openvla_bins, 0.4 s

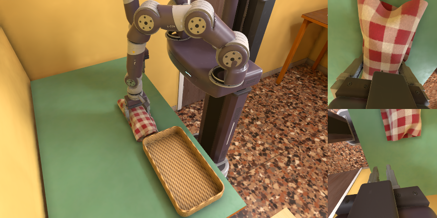R -127 -202 1149, 0 71 70, -90 31 -31, 24. L -130 26 1080, 0 71 70, 89 -31 32, 94. Base. Camera 799, 0 -71 -70

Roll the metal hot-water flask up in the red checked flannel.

128 128 128 128 128 128 65 128 128 128 128 128 128 228 128 128 128
